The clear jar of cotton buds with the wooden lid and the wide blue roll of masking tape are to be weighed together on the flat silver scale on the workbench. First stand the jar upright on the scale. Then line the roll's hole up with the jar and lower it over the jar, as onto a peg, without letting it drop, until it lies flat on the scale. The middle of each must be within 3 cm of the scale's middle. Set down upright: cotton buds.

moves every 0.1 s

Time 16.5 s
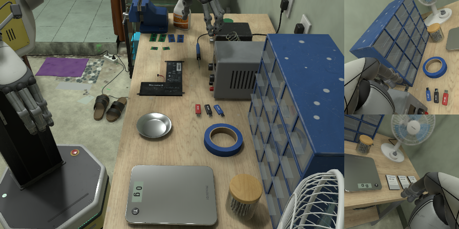C544 R424611372500600500569500428104t509490633i525612635m507613635r489613631e344553330 L519610464500600500431500572104t509510633i525388635m507387635r489387631e479608554

R498499500 L498499500
L499500494498497500500t501496501i500504501m500504500r500504500
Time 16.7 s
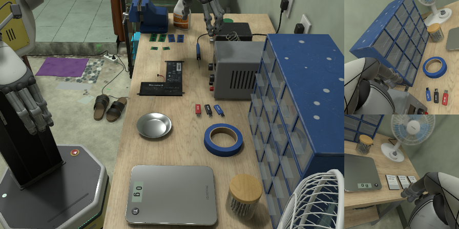C544 R424611372500600500569500428104t509490633i525612635m507613635r489613631e344553330 L519610464500600499431500572104t509510633i525388635m507387635r489387631e479608554

L500502485495493500500t501495501i500505501m500505500r500505500
L500504477493490499500t501495500i500505500m500505500r500505500
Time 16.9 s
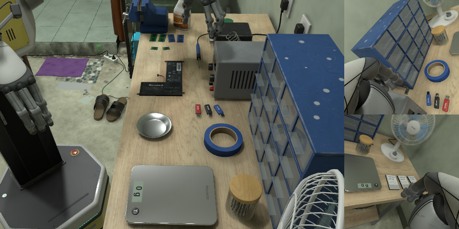C544 R424611372500600500569500428104t509490633i525612635m507613635r489613631e344553330 L519611460500600495426503567098t509506634i525392636m506391635r489391631e480609552

L500505471490487499500t500495501i500502500m500501500r500503500
L501506468489486499500t500484502i500508502m500504501
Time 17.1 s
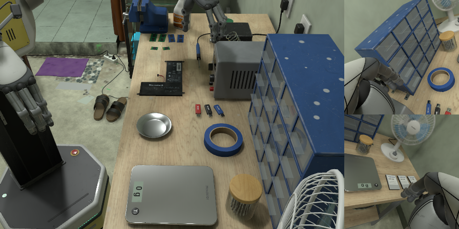C544 R424611372500600500569500428104t509490633i525612635m507613635r489613631e344553330 L519612455501599490421507561095t510504634i525394636m506392635r489392631e481611549

L501506467489486499500t500499500i500501500m500501500
L500506467489485499500t500492500i500505500m500504500
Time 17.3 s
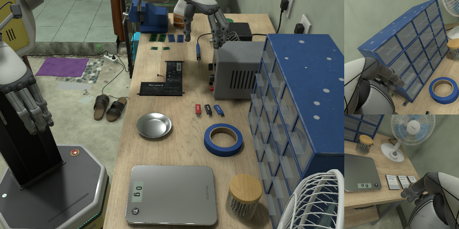C544 R424611372500600500569500428104t509490633i525612635m507613635r489613631e344553330 L520613447503598482415512552083t511495636i525398637m506394636r489393631e483614544

L500507467489485499500t499509498i500495498m500499499
L500507467489485499500t499506499i500497499m500499500
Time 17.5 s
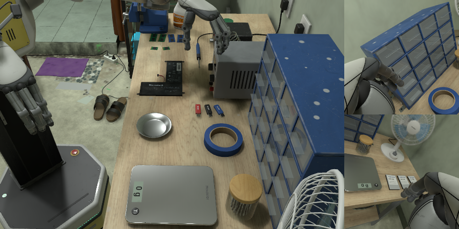C544 R424611372500600500569500428104t509490633i525612635m507613635r489613631e344553330 L521615440506597475410516540084t511497635i525398636m506395635r489393631e485618538

L500507467489485499500
L500507467489486499500
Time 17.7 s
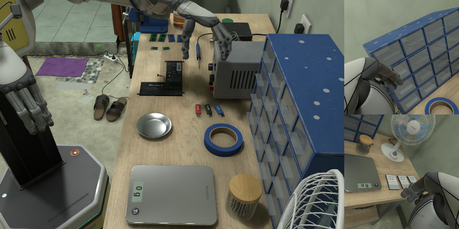C544 R424611372500600500569500428104t509490633i525612635m507613635r489613631e344553330 L521617432509594468406519528093t510503634i525394635m506394635r489393631e486623530

L500507467489486499500
L500507467489485499500
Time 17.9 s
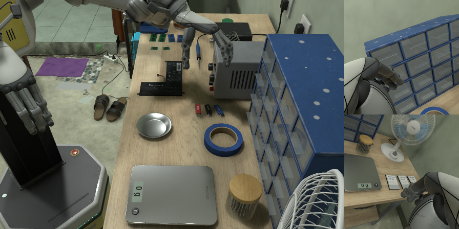C544 R424611372500600500569500428104t509490633i525612635m507613635r489613631e344553330 L522618424514591461404521516094t510504634i525394635m506394635r489393631e487628522

L500507467490485499500
L500507466490486499500
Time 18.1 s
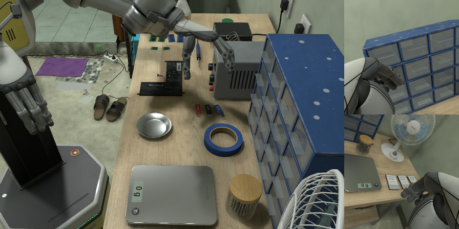C544 R424611372500600500569500428104t509490633i525612635m507613635r489613631e344553330 L523620415520587455403522500094t510504634i525394635m506394636r489393631e486632513

L499507466489486499500
L499507467489485499500
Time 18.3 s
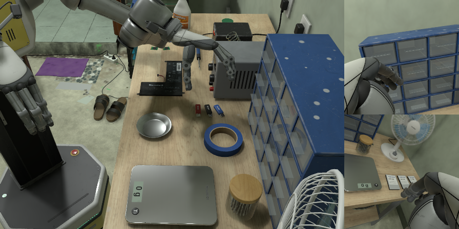C544 R424611372500600500569500428104t509490633i525612635m507613635r489613631e344553330 L523622407526583450403522487094t510504634i525394635m506394636r489393631e485636504

L500507467489485499500
L500507467490485499500
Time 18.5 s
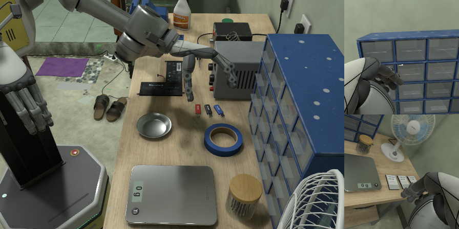C544 R424611372500600500569500428104t509490633i525612635m507613635r489613631e344553330 L524623402530580448405521478094t510504634i525394635m506394636r489393631e483640495

L500507466490486499500
L500507466489486499500e488506460
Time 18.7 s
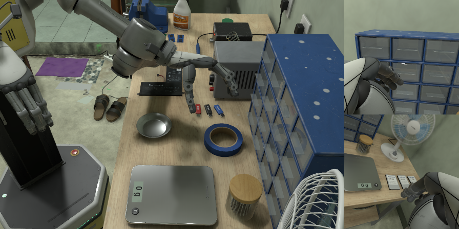C544 R424611372500600500569500428104t509490633i525612635m507613635r489613631e344553330 L525625392538575445409519463094t510504634i525394635m506394636r489393631e481642485

L500508467489485499500e487504460
L500507467489485499500e485503458
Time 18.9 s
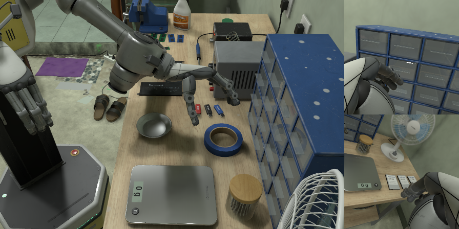C544 R424611372500600500569500428104t509490633i525612635m507613635r489613631e344552330 L525627385545570444414516451094t510504634i525394635m506394636r489393631e478643477

L500507466489486499500e484501458
L501508466489486499500e483498458
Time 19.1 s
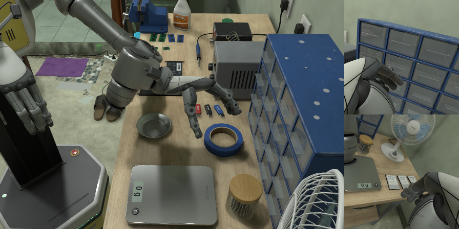C544 R424611372500600500569500428104t509490633i525612635m507613635r489613631e344552330 L526628377551565444420512441094t510504634i525394635m506394636r489393631e474643468

L502509467490485499500e482495458
L502509467490485499500e481492458
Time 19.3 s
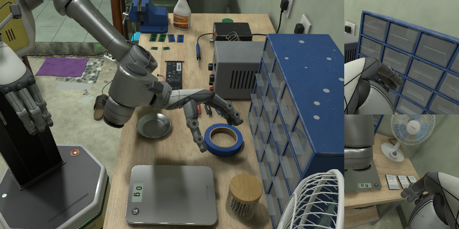C544 R424611372500600500569500428104t509490633i525612635m507613635r489613631e344552330 L527630369558561445427508432094t510504634i525394635m506394636r489393631e471642459

L503510467489485499500e480489458
L507513469491489499500
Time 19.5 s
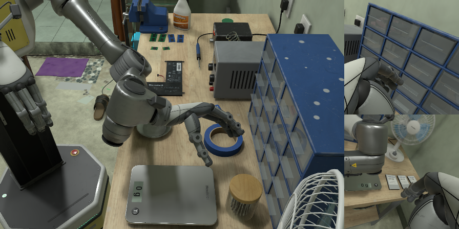C544 R424611372500600500569500428104t509490633i525612635m507613635r489613631e344552330 L528633362564556447435502424094t510504634i525394635m506394636r489393631e466640450

L512517472495494500500
L514517479
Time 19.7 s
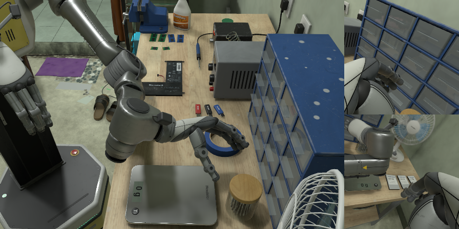C544 R424611372500600500569500428104t509490633i525612635m507613635r489613631e344552330 L532637356566555448438500421094t510504634i525394635m506394636r489393631e463637443

L512515488
L508510495
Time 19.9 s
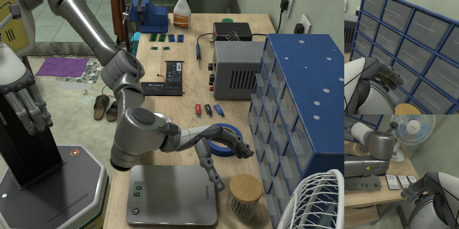C544 R424611372500600500569500428104t509490633i525612635m507613635r489613631e344552330 L533639354566555448438500421094t510504634i525394635m506394636r489393631e462636440

L504503500
hold
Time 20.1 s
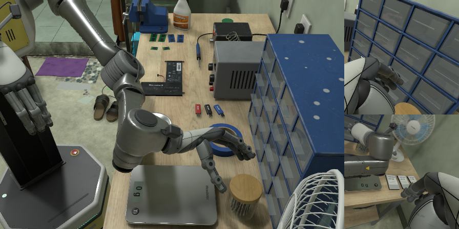C544 R424611372500600500569500428104t509490633i525612635m507613635r489613631e344552330 L535640353566555448438500422094t510504634i525394635m506394636r489393631e462635440

hold
hold
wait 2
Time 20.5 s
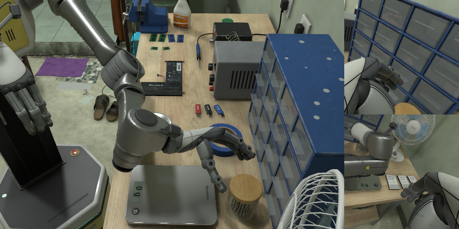C544 R424611372500600500569500428104t509490633i525612635m507613635r489613631e344552330 L535640353566555448438500422094t510504634i525394635m506394636r489393631e462635440

L499498502
hold
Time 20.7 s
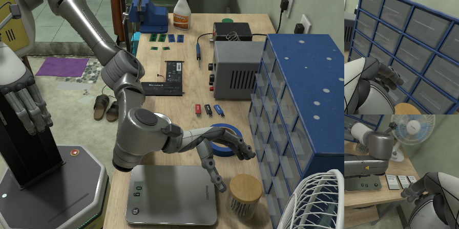C544 R424611372500600500569500428104t509490633i525612635m507613635r489613631e344552330 L534640353566555448438500422094t510504634i525394635m506394636r489393631e462635440

hold
L500500501i500501500
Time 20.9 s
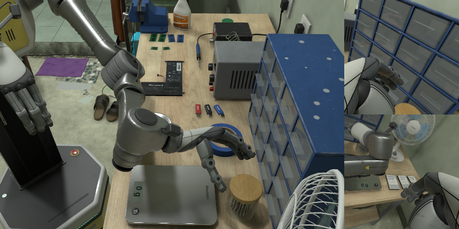C544 R424611372500600500569500428104t509490633i525612635m507613635r489613631e344552330 L534640353566555448438500422094t510504634i525394635m506394636r489393631e462635440

L504506498t500497500i500503500m500503500r500503500
L508514495t500492501i500505501m500502500
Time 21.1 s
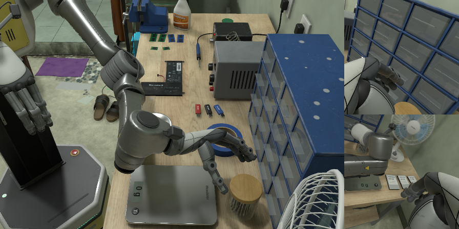C544 R424611372500600500569500428104t509490633i525612635m507613635r489613631e344552330 L536642352566555448438500422090t510502634i525396635m506395635r489394631e462635440

L510523493t500500499i500501500m500501500r500501500
L511528492t500499500i500501500m500501500r500501500
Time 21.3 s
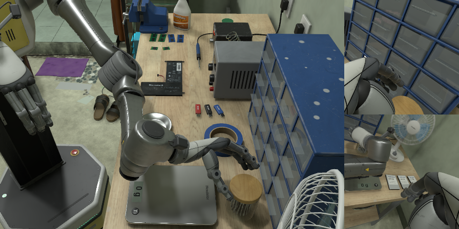C544 R424611372500600500569500428104t509490633i525612635m507613635r489613631e344552330 L539648350566555448438500422087t510500634i525398636m506395636r489395631e460634438

L509525494t500489501i500507501m500504500
L506518496t500501500i500499500m500501500
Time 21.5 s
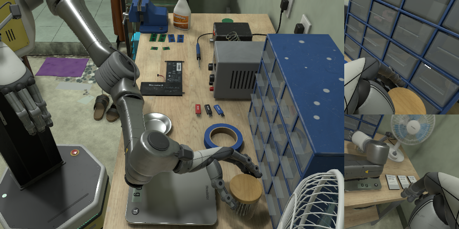C544 R424611372500600500569500428104t509490633i525612635m507613635r489613631e344552330 L541654349566555448438500422080t511495635i525401636m506398635r489396631e458633435

L502509499t500502500
Lt499507499
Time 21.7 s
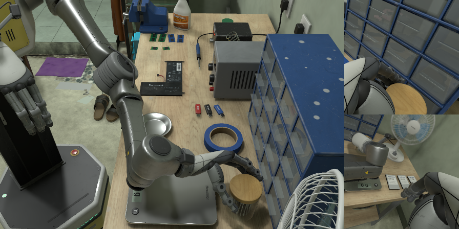C544 R424611372500600500569500428104t509490633i525612635m507613635r489613631e344552330 L541655348566555448438500422086t510500634i525398636m506397636r489396631e458633434

hold
hold
Li500501500m500501500r500502500
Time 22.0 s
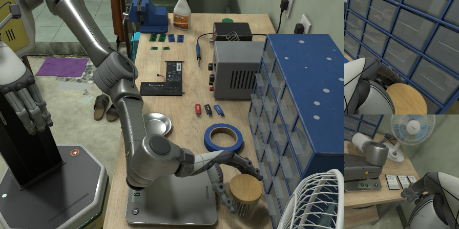C544 R424611372500600500569500428104t509490633i525612635m507613635r489613631e344552330 L541655348566555448438500422088t510501634i525397636m506397636r489396631e458633434

Lt501497500i500504500m500505500r500505500
Lr500505500
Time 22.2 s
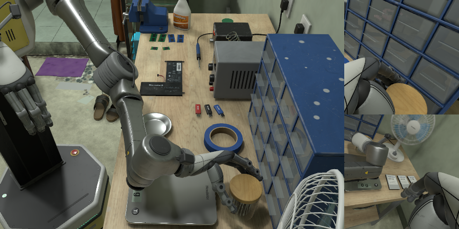C544 R424611372500600500569500428104t509490633i525612635m507613635r489613631e344552330 L541655348566555448438500422084t510500634i525399636m506399635r489399631e458633434

Lt501496500i500504500m500505500r500505500
Lt501497500i500504500m500505500r500505500
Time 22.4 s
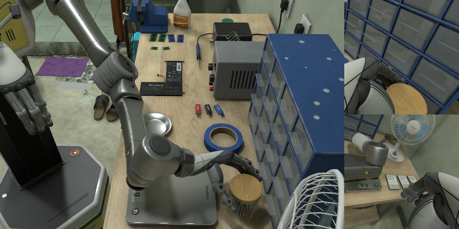C544 R424611372500600500569500428104t509490633i525612635m507613635r489613631e344552330 L541655348566555448438500422079t511497634i525401636m506402636r489402631e458633434

Lt501496500i500504500m500505500r500505500
Lt501496500i500504500m500505500r500505500
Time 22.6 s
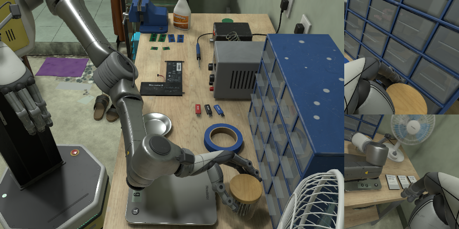C544 R424611372500600500569500428104t509490633i525612635m507613635r489613631e344552330 L541655348566555448438500422074t511495634i525404636m506406636r489405631e458633434

Lt501496500i500504500m500505500r500505500
Lt501496500i500504500m500505500r500505500
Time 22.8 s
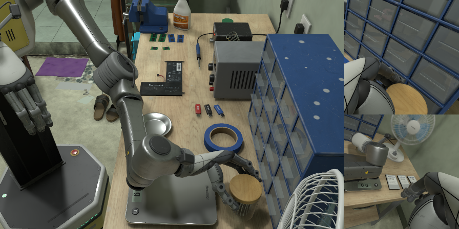C544 R424611372500600500569500428104t509490633i525612635m507613635r489613631e344552330 L541655348566555448438500422070t511493634i525406636m506408636r489408631e458633434

Lt501496500i500504500m500501500r500505500
Lt500501500i500504500r500505500
Li500505500m500499500r499500500
Lt500496500i500501500m500501500
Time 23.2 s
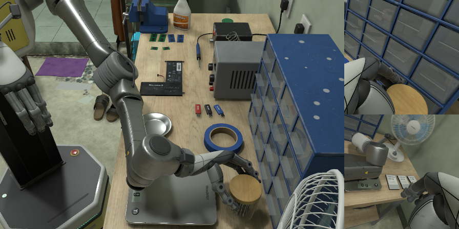C544 R424611372500600500569500428104t509490633i525612635m507613635r489613631e344552330 L541655348566555448438500422069t511495634i525411636m506408636r488411631e458633434

Lt501485500i500503500m500504500r500501500
Lt502477498i499508499m500506499r501503500
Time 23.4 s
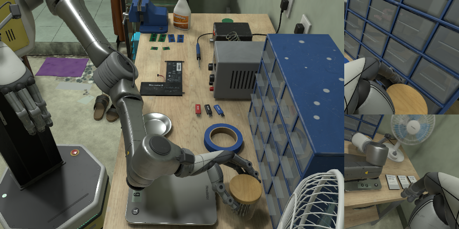C544 R424611372500600500569500428104t509490633i525612635m507613635r489613631e344552330 L541655348566555448438500422067t512493634i525410636m506408636r488410631e458633434

Lt501476498i499511499m500507499
L499497502t501477498i499513499m500508499r500504500
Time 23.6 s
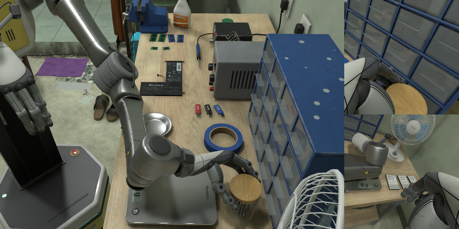C544 R424611372500600500569500428104t509490633i525612635m507613635r489613631e344552330 L541655348566555448438500422065t512491634i525410635m506408636r489410631e458633434

L499490502t501477498m500509499
L498482502t501477498
